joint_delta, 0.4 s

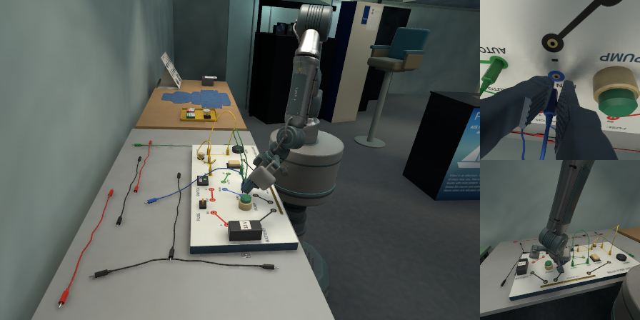R joints -85 33 127 -69 33 146, 196 434 68, 52 6 -85, -6 100 3, 10. Torso joints 192. Base. Camera 56 1347 629, 17 -88 -44, -97 -22 7

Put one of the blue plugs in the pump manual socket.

R503501509460484546498 B500500500
